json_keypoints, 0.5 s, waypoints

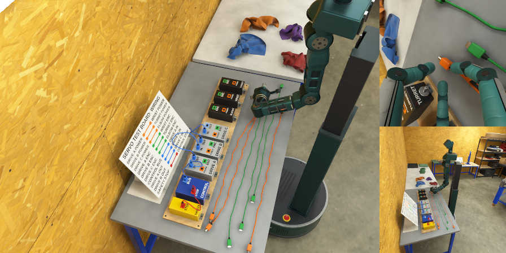R 322 -115 57, 28 -67 -69, -13 68 -72, 31, tips 0 -24 153, 20 12 152, -21 12 152. Base. Camera -170 1250 1556, 37 -50 -78, -84 -55 -5
{"arm": {"points": [288.7, -34.7, 139.3, 325.2, -132.6, 75.0, 318.6, -97.8, 38.4], "thumb": [0.0, -23.9, 152.6], "index": [20.4, 11.8, 152.1], "middle": [-20.6, 11.9, 152.2]}, "base": [0.0, 0.0, 0.000]}

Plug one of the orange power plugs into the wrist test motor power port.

{"arm": {"points": [289.2, -27.4, 127.4, 330.6, -125.3, 66.0, 317.2, -93.8, 28.1], "index": [20.6, 12.2, 152.2], "middle": [-20.9, 11.9, 152.3]}, "base": [0.1, 0.0, 0.000]}
